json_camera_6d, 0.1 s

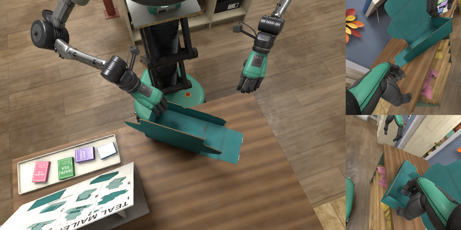R -71 -43 756, -2 36 93, 94 32 -11, 39, tips 15 20 125, 21 74 125, 4 74 125, -13 74 121, -28 77 109. L 275 -132 796, -2 40 92, 29 -88 38, 46, tips 15 -16 124, 21 -77 125, 4 -78 125, -13 -78 121, -27 -80 109. Base. Camera 1598, 1 -37 -93
{"right": {"position": [-0.071, -0.043, 0.756], "rotation": [0.337, -0.877, 0.344, 0.942, 0.319, -0.108], "gripper": 0.039, "thumb": [0.015, 0.020, 0.125], "index": [0.021, 0.074, 0.125], "middle": [0.004, 0.074, 0.125], "ring": [-0.013, 0.074, 0.121], "little": [-0.028, 0.077, 0.109]}, "left": {"position": [0.275, -0.132, 0.796], "rotation": [-0.957, -0.275, 0.095, 0.290, -0.876, 0.385], "gripper": 0.046, "thumb": [0.015, -0.016, 0.124], "index": [0.021, -0.077, 0.125], "middle": [0.004, -0.078, 0.125], "ring": [-0.013, -0.078, 0.121], "little": [-0.027, -0.080, 0.109]}, "base": [0.000, 0.000, 0.000]}

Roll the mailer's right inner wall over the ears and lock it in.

{"right": {"position": [-0.079, -0.020, 0.767], "rotation": [0.312, -0.885, 0.346, 0.950, 0.296, -0.098], "gripper": 0.034, "thumb": [0.015, 0.023, 0.125], "index": [0.021, 0.072, 0.125], "middle": [0.004, 0.072, 0.125], "ring": [-0.013, 0.072, 0.121], "little": [-0.028, 0.076, 0.109]}, "left": {"position": [0.274, -0.132, 0.796], "rotation": [-0.957, -0.276, 0.095, 0.290, -0.876, 0.385], "gripper": 0.046, "thumb": [0.015, -0.016, 0.125], "index": [0.021, -0.077, 0.125], "middle": [0.004, -0.077, 0.125], "ring": [-0.013, -0.079, 0.121], "little": [-0.028, -0.080, 0.109]}, "base": [0.000, 0.000, 0.000]}
